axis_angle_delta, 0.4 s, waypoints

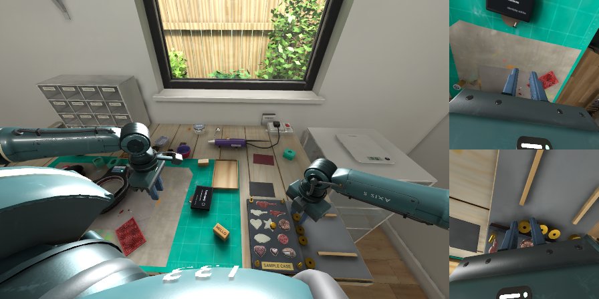R 457 -53 30, -1 -1 -100, -52 -85 2, 25. L 277 372 113, -2 1 -100, -92 -38 2, 24. Base. Head 28 40. Camera 105 39 547, 68 36 -64, 46 -89 0

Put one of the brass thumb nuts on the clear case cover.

right position: -0.1 1.6 4.8; rotation: -0.04 -0.14 -0.99 0.5; gripper: 1.5
left position: 0.0 0.0 0.0
head: -0.2 0.0
